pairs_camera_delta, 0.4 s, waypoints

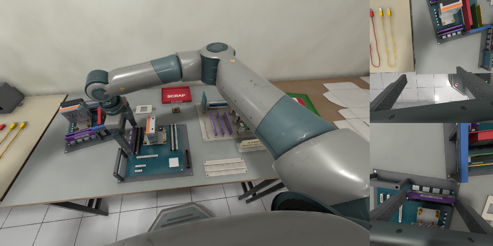R -229 55 597, 3 62 79, -10 -78 62, 123. L -554 6 316, 0 62 79, 97 -17 14, 128. Base. Head -12 52. Camera 560, 0 -62 -79

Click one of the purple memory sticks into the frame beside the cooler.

R: position x=+0 y=+8 z=+11 grip=-11 | L: position x=+0 y=+0 z=+0 | base forward=+0 left=+0 turn_left=+0.0
